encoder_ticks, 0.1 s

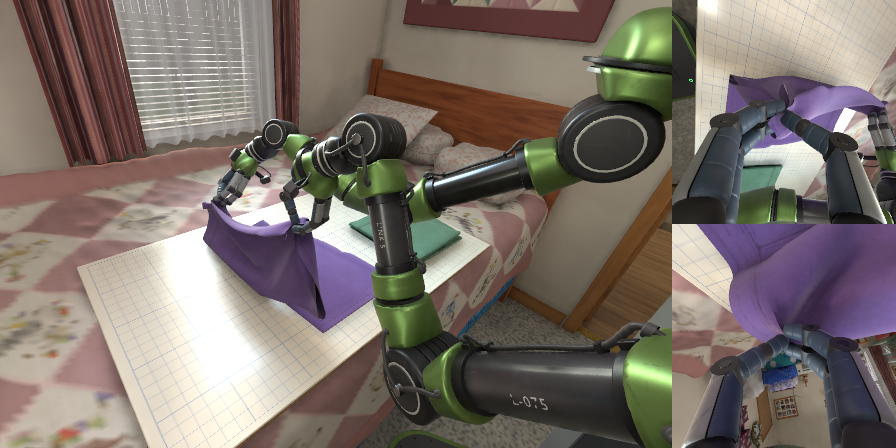R joints 11 46 65 19 -64 -139, 827 -242 189, 30 64 -70, -82 55 15, 0, tips 0 -4 140, 12 8 144, -12 6 144. L joints -42 31 117 -24 -95 -167, 538 -101 278, 28 -4 -96, 93 -24 28, 0, tips 0 5 140, 12 -7 144, -12 -8 144. Torso joints 472. Base. Camera 320 386 614, 24 -82 -53, -94 -33 9
2177,2575,2785,2260,1323,470,0,0,-4,140,12,8,144,-12,6,144,1568,2404,3379,1771,968,148,0,0,5,140,12,-7,144,-12,-8,144,472,0,0,2048

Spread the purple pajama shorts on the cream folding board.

2187,2558,2779,2273,1344,452,0,0,16,128,12,-12,134,-12,-10,135,1546,2379,3357,1746,998,165,0,0,-16,128,12,11,134,-12,13,133,472,0,0,2048
